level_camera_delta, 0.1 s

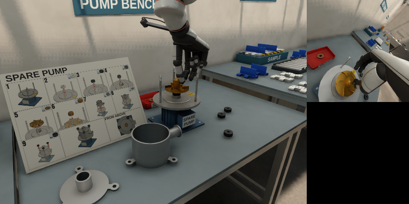R 117 233 756, 1 100 1, 63 -1 78, 34, tips 15 44 174, 34 99 178, 9 98 178, -14 58 94, -30 56 84. Base. Camera 426, -1 41 91, 100 1 0

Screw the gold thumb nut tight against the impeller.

R478500496500500500503t506495502i500497500m500497500r500500500l500500500 B500500500
